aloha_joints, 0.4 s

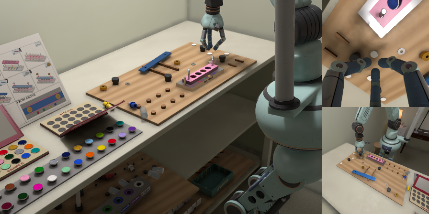R joints 22 28 110 5 35 -42, 413 -172 90, -1 1 -100, 96 27 -1, 14, tips 0 -17 145, 13 8 144, -12 7 144. Torso joints 277. Base. Camera -527 1275 779, 56 -66 -50, -77 -64 -1
[0.381, 0.493, 1.926, 0.096, 0.610, -0.735, 0.10, 0.000, -0.017, 0.145, 0.013, 0.008, 0.144, -0.012, 0.007, 0.144, 0.277, 0.000, 0.000, 0.000]

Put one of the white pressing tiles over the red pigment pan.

[0.391, 0.547, 1.914, 0.101, 0.559, -0.782, 0.19, 0.000, -0.021, 0.146, 0.018, 0.011, 0.146, -0.018, 0.011, 0.146, 0.277, 0.000, 0.000, 0.000]
